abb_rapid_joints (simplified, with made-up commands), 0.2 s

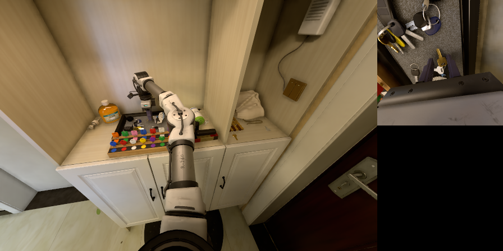R joints 16 101 -90 44 -82 97 -59, 920 75 35, 1 0 -100, 100 -4 1, 31. Torso joints 689. Base. Head -12 38. Camera 254 -18 459, 77 -17 -61, -21 -98 0
MoveAbsJ [16.2,101.3,-90.4,44.3,-81.9,97.2,-58.9], v10, fine, tool0;
g_MoveTo 31.3;
Set_torso [688.8];
Set_base [0.0,0.0,0.0];
Set_head [-12.1,37.9];

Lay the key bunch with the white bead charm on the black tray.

g_MoveTo 31.5;
Set_base [0.0,0.1,0.0];
Set_head [-12.2,37.9];
